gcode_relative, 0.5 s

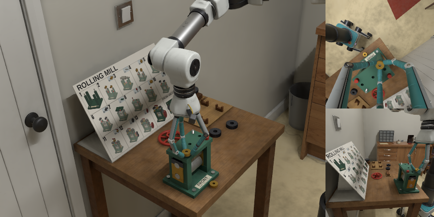R 479 99 162, 0 0 -100, 100 0 0, 21, tips 0 -16 199, 16 9 199, -14 9 200. Base. Camera 198 1083 972, 28 -79 -54, -95 -30 -6

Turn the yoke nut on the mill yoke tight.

G91 G1 X0.6 Y-0.4 Z-0.3 A-0.1 B0.2 C-63.1 S5.3
M100 (thumb) 0.0 4.1 -1.4
M100 (index) -5.1 -2.6 -1.8
M100 (middle) 4.6 -4.6 -2.4
